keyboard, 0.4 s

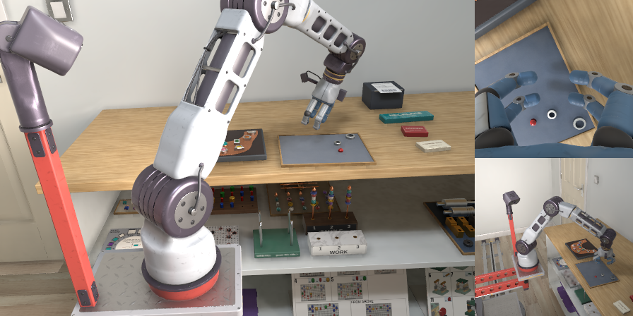R 210 457 1124, -30 94 15, 46 1 89, 42, tips 18 -29 131, 18 29 130, -18 29 130, -18 -29 131. Base. Camera 518, -2 45 89, 100 5 0

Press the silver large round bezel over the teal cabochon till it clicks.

> d86 f27 w9
